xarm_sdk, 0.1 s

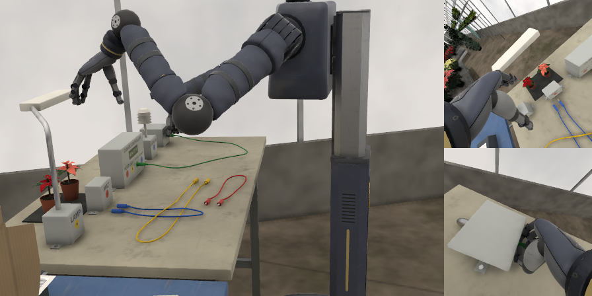R 674 -422 28, 28 17 -94, 13 -98 -14, 0, tips 13 37 105, 19 56 107, 6 45 63, -10 43 56, -22 42 51. L 525 352 339, 0 0 -100, -100 0 0, 96, tips 15 12 123, 21 -106 124, 4 -106 125, -13 -107 122, -28 -104 102. Base. Camera -197 1575 571, 29 -92 -27, -96 -29 -4
right.set_servo_cartesian([673.9, -422.3, 28.0, -171.8, -17.4, 4.9])
right.set_gripper_position(0)
right.move_thumb(12.6, 36.5, 104.5)
right.move_index(18.6, 56.3, 107.3)
right.move_middle(6.1, 45.4, 63.1)
right.move_ring(-10.3, 43.1, 55.9)
right.move_little(-21.8, 42.0, 51.2)
left.set_servo_cartesian([525.5, 351.7, 338.8, -179.9, 0.0, -90.0])
left.set_gripper_position(850)
left.move_thumb(15.0, 12.0, 123.1)
left.move_index(21.1, -105.6, 124.2)
left.move_middle(4.0, -106.2, 125.3)
left.move_ring(-12.6, -106.9, 121.5)
left.move_little(-28.2, -104.4, 102.2)
base.move(0.0, 0.0, 0.0)

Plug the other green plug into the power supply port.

right.set_servo_cartesian([684.5, -417.0, 27.9, -171.4, -17.7, 5.3])
right.set_gripper_position(5)
right.move_thumb(22.4, 60.2, 87.9)
right.move_index(24.6, 32.4, 89.2)
right.move_middle(6.1, 44.6, 62.7)
right.move_ring(-10.4, 43.2, 55.4)
right.move_little(-21.3, 41.5, 51.0)
left.set_servo_cartesian([528.6, 352.5, 336.8, -180.0, 0.0, -90.0])
